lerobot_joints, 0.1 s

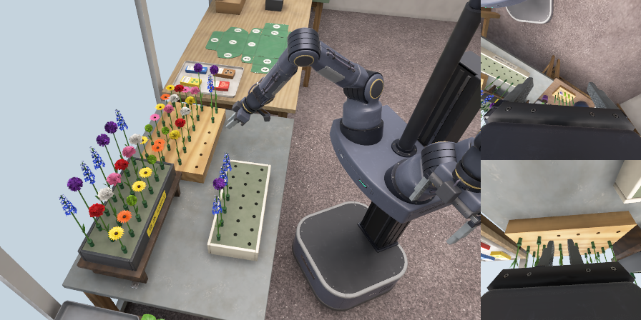R joints -12 55 -56 113 -36 -22 56, 488 -437 883, 50 -33 -80, 54 84 -1, 26. L joints -26 -22 -25 100 -29 88 -2, 300 370 1235, 19 0 -98, 0 100 0, 110. Torso joints 577. Base. Camera 865 609 1914, -25 -61 -75, -93 37 1
{"right_j1.pos": -12.4, "right_j2.pos": 54.6, "right_j3.pos": -55.9, "right_j4.pos": 112.8, "right_j5.pos": -36.4, "right_j6.pos": -22.4, "right_j7.pos": 56.4, "right_grip.pos": 24, "left_j1.pos": -26.4, "left_j2.pos": -21.5, "left_j3.pos": -24.8, "left_j4.pos": 100.4, "left_j5.pos": -29.0, "left_j6.pos": 88.3, "left_j7.pos": -1.5, "left_grip.pos": 100, "t1.pos": 576.8, "forward.pos": 0.0, "left.pos": 0.0, "turn_left.pos": 0.0}

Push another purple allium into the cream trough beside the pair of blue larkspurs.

{"right_j1.pos": -5.1, "right_j2.pos": 54.1, "right_j3.pos": -56.6, "right_j4.pos": 110.2, "right_j5.pos": -38.4, "right_j6.pos": -24.9, "right_j7.pos": 56.6, "right_grip.pos": 24, "left_j1.pos": -26.4, "left_j2.pos": -21.5, "left_j3.pos": -24.8, "left_j4.pos": 100.4, "left_j5.pos": -29.0, "left_j6.pos": 88.3, "left_j7.pos": -1.5, "left_grip.pos": 100, "t1.pos": 577.0, "forward.pos": 0.1, "left.pos": 0.0, "turn_left.pos": 0.0}
